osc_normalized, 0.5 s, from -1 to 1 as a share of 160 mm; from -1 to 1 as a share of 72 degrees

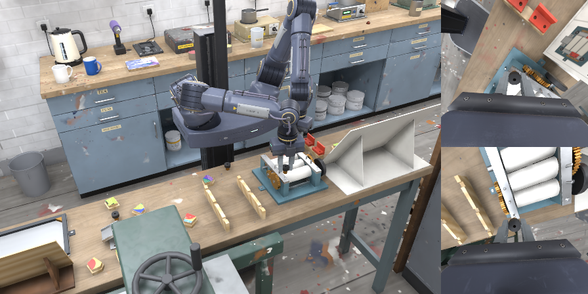R 540 1 144, 0 0 -100, 23 97 0, 26. L 383 140 116, 0 0 -100, 87 50 0, 24. Base. Camera 1437 -579 964, -77 29 -57, 38 92 -5

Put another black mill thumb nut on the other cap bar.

[0.000, 0.001, -0.140, 0.000, 0.000, 0.000, 0.99, 0.000, 0.000, 0.000, 0.000, 0.000, 0.000, 0.99, 0.000, 0.000, 0.000]
